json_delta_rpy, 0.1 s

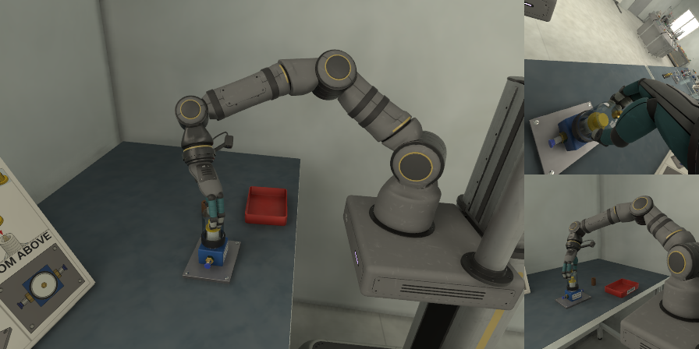R 490 125 966, 0 -1 -100, -45 89 -1, 38, tips 13 14 104, 18 64 105, 3 64 104. Base. Camera 362 700 1371, 5 -89 -46, -100 -8 5

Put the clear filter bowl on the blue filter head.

{"arm": {"position": {"x": 1.3, "y": 0.0, "z": 0.1}, "rotation": {"roll": -0.1, "pitch": 0.1, "yaw": -11.0}, "grip": 0.29}}
